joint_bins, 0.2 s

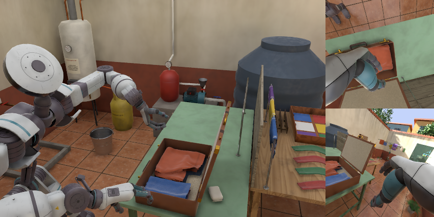R joints 98 89 -83 132 65 -26 42, 595 -276 328, 28 39 -88, 87 28 40, 99, tips 21 -2 153, 30 118 155, 6 118 155. L joints 116 84 -97 137 56 -75 -110, 598 409 323, 93 20 -30, 30 6 95, 36, tips 21 -30 153, 29 -86 154, 6 -86 155. Torso joints 499. Base. Camera 857 -1015 1114, -16 88 -44, 98 17 -2

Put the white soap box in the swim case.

128 128 128 128 129 128 127 212 128 128 128 128 128 128 128 128 128 128 127 128 128 128 128 128 77 128 128 128 128 128 128 128 128 128 128 136 107 136
